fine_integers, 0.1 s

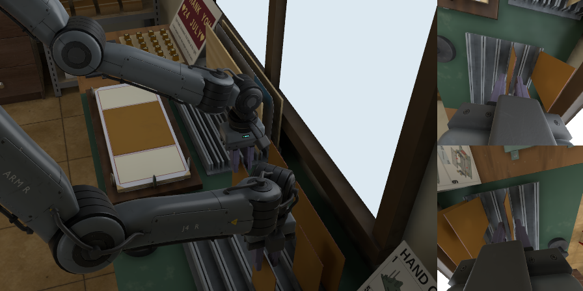R 504 -177 181, 0 0 -100, -100 2 0, 24. L 562 111 181, 0 0 -100, 100 -2 0, 23. Base. Camera 203 -768 1021, 25 73 -64, 95 -32 0
50430,-17675,18061,21992,-22405,26,2389,56218,11074,18057,22435,21944,30,2300,0,0,0

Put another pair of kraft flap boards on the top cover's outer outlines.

50463,-17789,17894,22004,-22416,43,2388,56219,11059,17869,22422,21938,38,2300,-2,0,0
